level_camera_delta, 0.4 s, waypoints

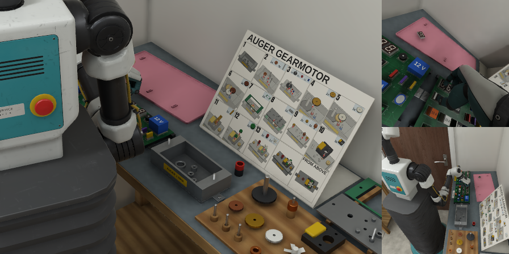R -136 994 1523, -9 99 -7, 75 12 65, 18, tips 15 23 124, 15 68 124, 6 44 74, -9 40 66, -22 39 59. Base. Camera 1039, 4 58 81, 100 -6 0

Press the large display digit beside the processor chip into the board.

R498502496497500502503t500500500i499506503m500500499r500500500l500500500 B500500500
